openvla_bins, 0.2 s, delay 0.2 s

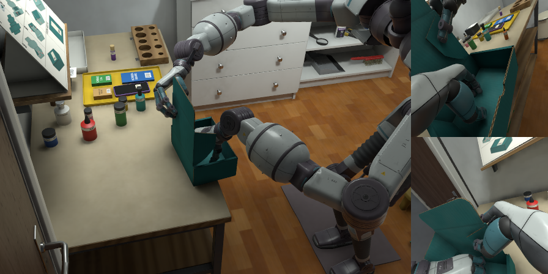R -99 -86 1509, 29 92 -25, -93 21 -29, 8, tips 23 39 151, 37 67 154, 7 68 153. L -6 74 1578, -3 76 65, 92 28 -28, 38, tips 21 -27 153, 29 -85 154, 6 -87 154. Base. Camera 1913, 2 -75 -66

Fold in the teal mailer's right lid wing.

128 128 128 128 128 128 79 127 119 129 125 141 128 128 140 128 128 128 128 128 128 128 77 128 128 128 128 128 128 128 128 128 128 128 128
